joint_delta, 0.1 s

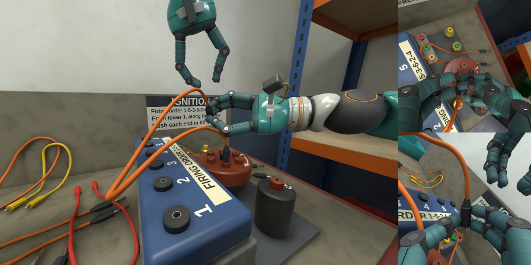R joints 44 61 -39 114 123 -13 -13, 510 -63 1040, 46 89 -5, 62 -28 73, 10, tips 0 -12 145, 12 16 146, -12 13 146. L joints 105 37 -57 89 -96 86 -21, 524 -47 1122, 31 -29 -90, -15 -96 26, 27, tips 0 23 146, 12 -22 147, -12 -22 147. Torso joints 470. Base. Head -4 13. Camera 201 -7 1072, 97 -7 -23, -7 -100 0

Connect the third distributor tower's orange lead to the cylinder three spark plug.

R499499501500500500499490t500512495i500490497m500490496 L500500500500500500500501t500500500i500499500m500500500
